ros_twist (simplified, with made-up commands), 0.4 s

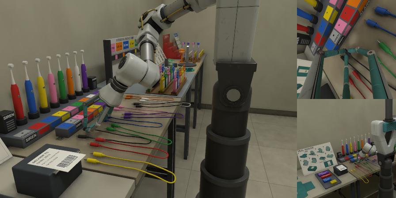R 490 -40 27, 62 4 -79, -79 -5 -62, 10, tips 0 -10 198, 11 5 198, -11 5 198. Base. Camera 45 644 391, 28 -91 -31, -96 -29 -1

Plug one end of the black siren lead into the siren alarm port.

twist: {linear: {x: 0.087, y: 0.009, z: 0.056}, angular: {x: 0.00, y: -0.07, z: -0.16}}
gripper: {position: 0.000}
thumb: {thumb_x: 0.000, thumb_y: 0.000, thumb_z: 0.000}
index: {index_x: 0.000, index_y: 0.000, index_z: 0.000}
middle: {middle_x: 0.000, middle_y: 0.000, middle_z: 0.000}
cmd_vel: {linear: {x: 0.000, y: 0.000}, angular: {z: 0.000}}
